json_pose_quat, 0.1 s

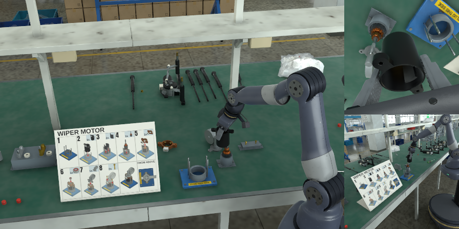R 534 -183 214, 32 -9 -94, 4 100 -9, 59. Base. Camera -80 1131 1200, 47 -71 -53, -84 -54 -2
{"arm": {"position": [0.534, -0.183, 0.214], "rotation": [0.162, 0.013, 0.986, -0.046], "gripper": 0.059}, "base": [0.000, 0.000, 0.000]}

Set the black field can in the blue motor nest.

{"arm": {"position": [0.546, -0.143, 0.207], "rotation": [0.168, -0.053, 0.984, -0.022], "gripper": 0.049}}
